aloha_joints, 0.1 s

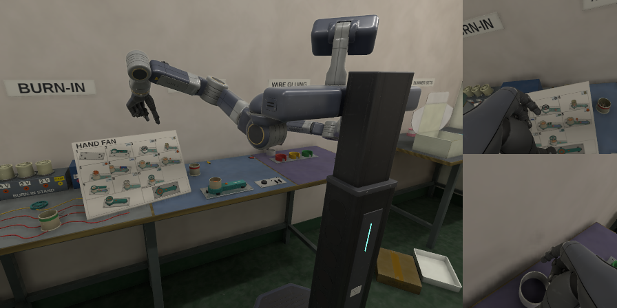R joints 24 71 -76 48 29 -62 100, 750 -259 62, 36 21 -91, 52 -85 1, 59, tips 15 -4 124, 15 97 126, 6 43 74, -10 40 66, -22 39 60. L joints 20 112 75 80 -65 -115 -58, 396 523 358, 15 -34 -93, -91 -41 0, 37, tips 15 -11 124, 15 -82 126, 7 -44 74, -10 -40 66, -21 -39 60. Torso joints 536. Base. Camera -554 615 533, 86 -39 -32, -40 -91 1
[0.350, 1.953, 1.306, 1.399, -1.136, -2.015, -1.007, 0.38, 0.015, -0.011, 0.124, 0.015, -0.082, 0.126, 0.007, -0.044, 0.074, -0.010, -0.040, 0.066, -0.021, -0.039, 0.060, 0.417, 1.241, -1.334, 0.830, 0.502, -1.083, 1.746, 0.62, 0.015, -0.004, 0.124, 0.015, 0.097, 0.126, 0.006, 0.043, 0.074, -0.010, 0.040, 0.066, -0.022, 0.039, 0.060, 0.536, 0.000, 0.000, 0.000]

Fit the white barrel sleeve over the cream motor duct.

[0.351, 1.953, 1.306, 1.399, -1.136, -2.015, -1.007, 0.39, 0.015, -0.011, 0.124, 0.015, -0.083, 0.126, 0.007, -0.044, 0.073, -0.010, -0.040, 0.066, -0.022, -0.039, 0.059, 0.404, 1.242, -1.322, 0.783, 0.513, -1.060, 1.732, 0.61, 0.015, -0.004, 0.124, 0.015, 0.097, 0.126, 0.006, 0.043, 0.075, -0.010, 0.040, 0.067, -0.022, 0.039, 0.060, 0.536, 0.000, 0.000, 0.000]
